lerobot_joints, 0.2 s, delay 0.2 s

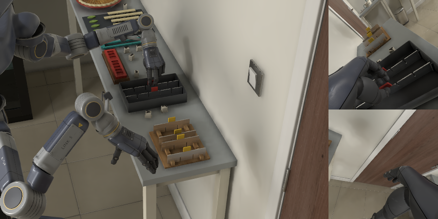R joints 50 80 -55 103 60 -99 37, 517 -238 246, 0 0 -100, 100 0 0, 96, tips 15 -12 123, 21 106 124, 4 106 125, -13 107 122, -28 104 102. L joints 66 63 -53 57 90 -98 -82, 485 429 63, 3 -9 -100, -40 91 -9, 11, tips 15 -34 124, 24 -59 126, 5 -59 125, -9 -40 60, -21 -38 57. Torso joints 568. Base. Camera 706 -1378 1350, -7 78 -62, 99 10 1
{"right_j1.pos": 50.4, "right_j2.pos": 80.2, "right_j3.pos": -54.8, "right_j4.pos": 102.7, "right_j5.pos": 60.1, "right_j6.pos": -98.6, "right_j7.pos": 37.5, "right_grip.pos": 100, "right_thumb_x.pos": 14.9, "right_thumb_y.pos": -12.0, "right_thumb_z.pos": 123.1, "right_index_x.pos": 21.1, "right_index_y.pos": 105.6, "right_index_z.pos": 124.2, "right_middle_x.pos": 3.9, "right_middle_y.pos": 106.3, "right_middle_z.pos": 125.3, "right_ring_x.pos": -12.5, "right_ring_y.pos": 106.7, "right_ring_z.pos": 121.6, "right_little_x.pos": -28.1, "right_little_y.pos": 104.4, "right_little_z.pos": 102.2, "left_j1.pos": 66.2, "left_j2.pos": 62.6, "left_j3.pos": -53.4, "left_j4.pos": 56.7, "left_j5.pos": 89.5, "left_j6.pos": -98.1, "left_j7.pos": -82.2, "left_grip.pos": 11, "left_thumb_x.pos": 14.5, "left_thumb_y.pos": -33.7, "left_thumb_z.pos": 124.0, "left_index_x.pos": 23.6, "left_index_y.pos": -59.5, "left_index_z.pos": 125.6, "left_middle_x.pos": 4.9, "left_middle_y.pos": -58.9, "left_middle_z.pos": 124.8, "left_ring_x.pos": -9.3, "left_ring_y.pos": -40.1, "left_ring_z.pos": 60.4, "left_little_x.pos": -20.8, "left_little_y.pos": -37.7, "left_little_z.pos": 57.4, "t1.pos": 567.6, "forward.pos": 0.0, "left.pos": 0.0, "turn_left.pos": 0.0}

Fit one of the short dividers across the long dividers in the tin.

{"right_j1.pos": 50.4, "right_j2.pos": 80.2, "right_j3.pos": -54.8, "right_j4.pos": 102.7, "right_j5.pos": 60.1, "right_j6.pos": -98.5, "right_j7.pos": 37.5, "right_grip.pos": 100, "right_thumb_x.pos": 14.9, "right_thumb_y.pos": -12.0, "right_thumb_z.pos": 123.1, "right_index_x.pos": 21.1, "right_index_y.pos": 105.6, "right_index_z.pos": 124.3, "right_middle_x.pos": 3.9, "right_middle_y.pos": 106.3, "right_middle_z.pos": 125.3, "right_ring_x.pos": -12.6, "right_ring_y.pos": 106.7, "right_ring_z.pos": 121.6, "right_little_x.pos": -28.2, "right_little_y.pos": 104.3, "right_little_z.pos": 102.2, "left_j1.pos": 65.8, "left_j2.pos": 64.5, "left_j3.pos": -52.0, "left_j4.pos": 58.2, "left_j5.pos": 90.3, "left_j6.pos": -99.8, "left_j7.pos": -79.3, "left_grip.pos": 12, "left_thumb_x.pos": 14.2, "left_thumb_y.pos": -33.3, "left_thumb_z.pos": 124.0, "left_index_x.pos": 23.6, "left_index_y.pos": -59.9, "left_index_z.pos": 125.7, "left_middle_x.pos": 6.6, "left_middle_y.pos": -60.6, "left_middle_z.pos": 124.9, "left_ring_x.pos": -9.3, "left_ring_y.pos": -40.0, "left_ring_z.pos": 63.7, "left_little_x.pos": -20.8, "left_little_y.pos": -38.2, "left_little_z.pos": 58.2, "t1.pos": 567.7, "forward.pos": 0.0, "left.pos": 0.1, "turn_left.pos": 0.0}
